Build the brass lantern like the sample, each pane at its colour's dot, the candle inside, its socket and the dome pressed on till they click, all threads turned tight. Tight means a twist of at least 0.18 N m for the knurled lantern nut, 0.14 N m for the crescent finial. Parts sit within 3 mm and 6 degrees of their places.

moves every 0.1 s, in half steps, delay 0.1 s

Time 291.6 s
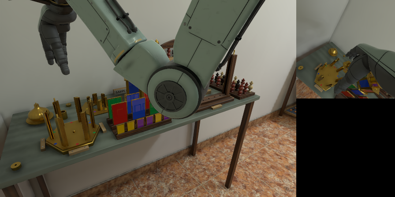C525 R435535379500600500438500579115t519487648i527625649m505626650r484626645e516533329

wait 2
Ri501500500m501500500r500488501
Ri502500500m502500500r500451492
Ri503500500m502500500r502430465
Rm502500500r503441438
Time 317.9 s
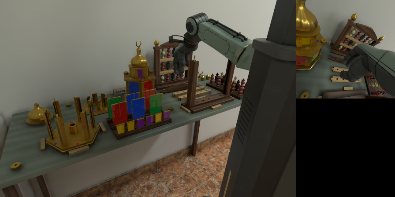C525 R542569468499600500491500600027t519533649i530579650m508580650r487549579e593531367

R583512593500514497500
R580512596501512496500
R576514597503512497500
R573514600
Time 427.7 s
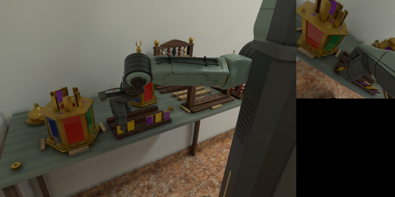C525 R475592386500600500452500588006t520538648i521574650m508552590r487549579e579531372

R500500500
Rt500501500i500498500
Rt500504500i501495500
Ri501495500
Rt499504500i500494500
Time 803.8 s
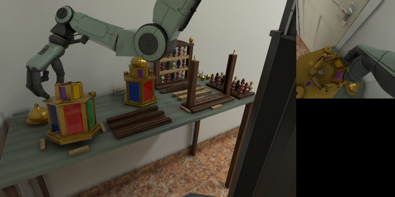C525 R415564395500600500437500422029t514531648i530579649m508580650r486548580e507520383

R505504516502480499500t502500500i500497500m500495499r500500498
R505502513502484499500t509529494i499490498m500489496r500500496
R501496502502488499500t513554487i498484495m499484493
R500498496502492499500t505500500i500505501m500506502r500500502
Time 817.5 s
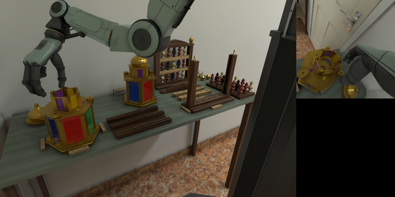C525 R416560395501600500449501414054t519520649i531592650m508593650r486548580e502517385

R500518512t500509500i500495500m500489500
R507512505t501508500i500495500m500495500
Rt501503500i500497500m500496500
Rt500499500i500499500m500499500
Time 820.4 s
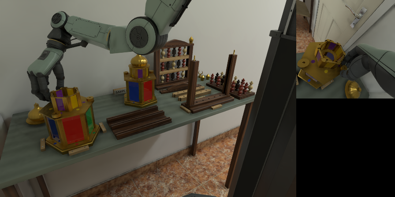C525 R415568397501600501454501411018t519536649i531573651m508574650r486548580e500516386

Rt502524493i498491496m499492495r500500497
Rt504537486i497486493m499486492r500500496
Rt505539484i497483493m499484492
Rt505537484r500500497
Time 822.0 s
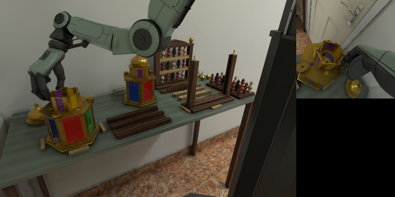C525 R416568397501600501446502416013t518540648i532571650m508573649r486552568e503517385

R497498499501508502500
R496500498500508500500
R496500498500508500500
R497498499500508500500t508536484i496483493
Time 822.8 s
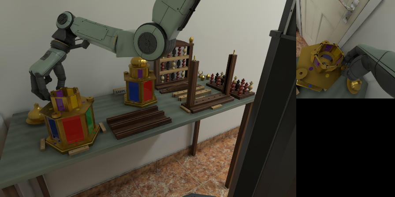C525 R416568397501600501436502423013t516540648i531570649m508573649r486552568e506519383

R496500500500510500500
R496498500500510500500
R496498500501510502500t512536485
R496500500501510502500
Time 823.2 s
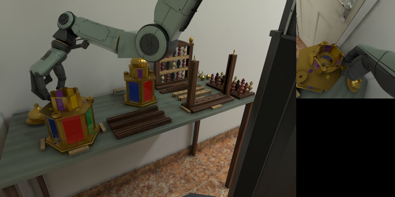C525 R416568397502600501432502427012t515540648i531570649m507573649r486552568e507520383

R496498500500510500500
R496498500500510500500
R496500500501510502500t514536484
R496498500501510502500
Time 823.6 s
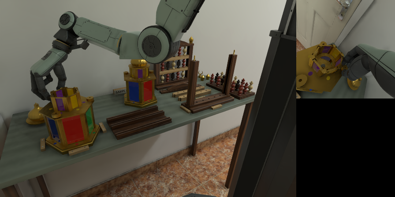C525 R416568397501600501428502431012t515540648i531570649m507573649r486552568e509521382

R496498500500510500500
R496500500500510500500
R496498500500510500500t516536484
hold
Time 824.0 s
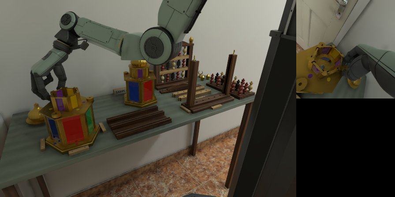C525 R416568397501600501424502435012t514540648i531569649m507574649r486552568e510522381

hold
Rt518536484i496483493m500482491
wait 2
Rt510519494i497491497m499490496
Rt499500500i499500500m499500500
Ri500501500m499500500
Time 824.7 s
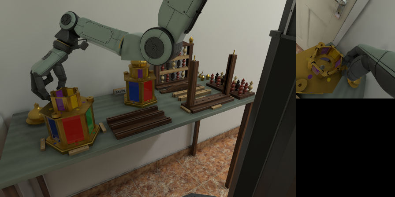C525 R416568397502600501423502436013t514540648i532570649m509574649r486552568e510522381

Rt501500500m500501500
Rt502500500i500501500
R497500502i500501500m500501500
Rt502496500i500505500m500504500r500500501
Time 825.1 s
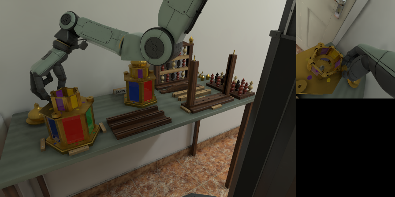C525 R416568397502600501423502436018t513537648i532572650m508576650r486552568e511522381

Rt504493500i499508500m500506500r500498505
Rt506493500i499509500r500499506
Rt504498500i499504500m500501500r500499506
Rr500499506
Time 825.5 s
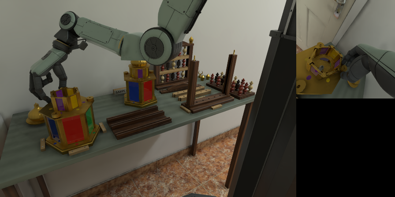C525 R415568397501600501423502437030t517531648i531580650m508581650r487551572e510522381

Rr500498505
Rt500501500r500498504
hold
hold
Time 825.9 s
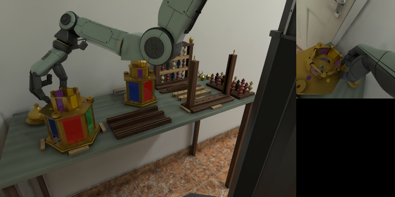C525 R415568397501600501423502437030t519532648i531580650m508580650r487548579e510522381

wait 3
R500496500500494500500
R500492500500488500500
R500486500500482500500
R501482502500478500500
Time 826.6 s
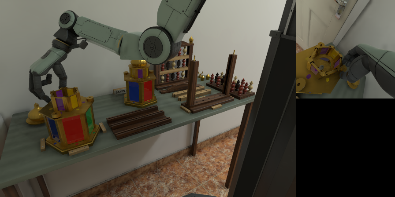C525 R415567397501600501425502433029t519532648i531580650m508580650r487548579e509521381

R496476505500492500500
R486474508500512500500
R469484518500530500500m500501500
R454498529498540501500
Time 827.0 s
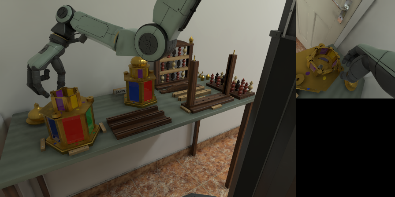C525 R414563398501600501429502430029t519532648i531580650m508580650r487548579e507520383

R445512536498546501500
R440520539501550502500
R439524538501552502500
R439526535501554502500
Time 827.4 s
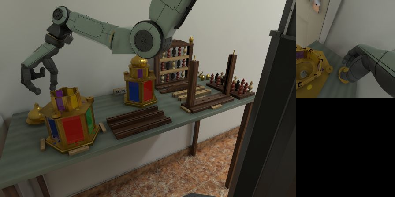C525 R402565405501600500409501458030t519532648i531580650m508581650r487548580e503518384

R442530536502552503500
R444530535502550503500
R451530531501546502500
R458528524504540502500
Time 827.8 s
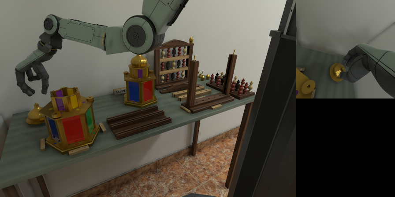C525 R390571413501600499400501496030t519532648i531580650m508581650r487548580e497514384

R472526519504530502500
R483518510502520503500
R493510504501510502500
R498504501
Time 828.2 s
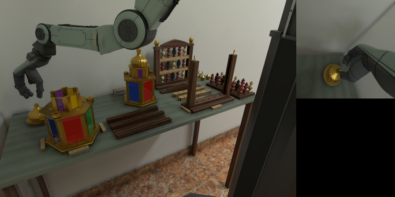C525 R383576417500600499402500519030t519532648i531580650m508581650r487548580e492511384

hold
hold
hold
hold
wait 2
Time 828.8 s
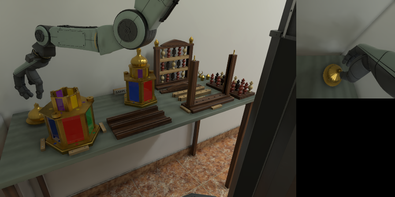C525 R382577418500600500402500520030t519532648i531580650m508581650r487548580e492511384

R501500502
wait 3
R500514500
R498530501500502500500
R498538501
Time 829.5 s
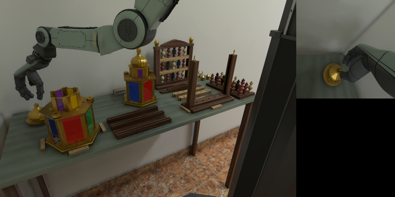C525 R383579418500600500402500521030t519532648i531580650m508581650r487548580e492511384

R499538498
R502532499
R500522500
R500510500
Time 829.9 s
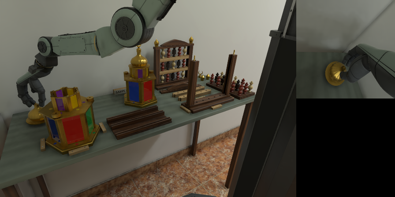C525 R382586418500600500402500521030t519532648i531580650m508581650r487548580e491510384

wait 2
Rt500501500i500499500m500499500
Rt500504500i500496500m500495500
hold
Rt500504500i500496500m500495500
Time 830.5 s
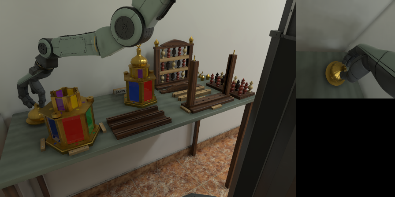C525 R382587418500600500402500521027t519533648i531579650m508580650r487548580e490510385

Rt500503500i500496500m500495500
Rt500503500i500496500m500495500
Rt500503500i500496500m500495500
Rt500504500i500496500m500495500
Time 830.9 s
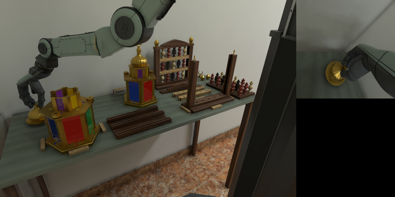C525 R382587418500600500402500521017t519537648i531574650m508573650r487548580e490510385

Rt500501500i500496500m500495500
Rt500499500i500495500m500495500
Ri499500500m500494500
Ri500501500m500494500
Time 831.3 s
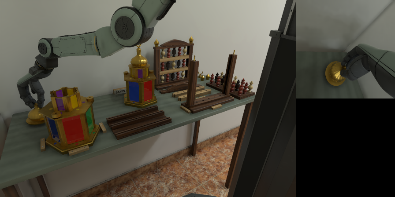C525 R382587418500600500402500521012t519537649i531570650m508568650r487548580e490510385

Rt501511497i499496498m499496497r500500499
Rt502521494i499490497m499492495r500500497
Rt502524492i498489496m499491494r500500496
R500502500t501519494i498490497m500495497
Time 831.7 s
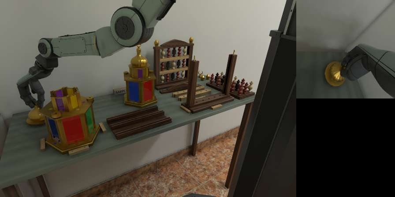C525 R382587418500600500402500521008t520539648i531569650m508563649r487548578e490510385

Rt502516495m500498499r500500497
Rt502517495i498488496r500500497
Rt503520493i497487495m500497498r500500497
R500498500t503523491i497485494m500495497r500501497
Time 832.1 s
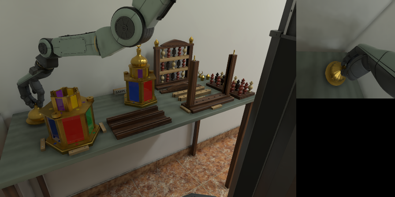C525 R382587418500600500402500521006t519541648i531569650m508562648r487548574e490510385

R500480500t503523492m500495498r500501497
R501458497t503524492i497484494m499494498r500501497
R506434494i496483494r500501497
R512418489503500501500
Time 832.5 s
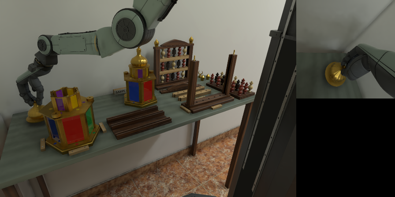C525 R382583418500600500402500521005t519542648i531569650m508562648r487549570e492511384

R521412481
R529412474501500502500t504522492i497481493m500495498r500502499
R536414470
R545416465500500500500
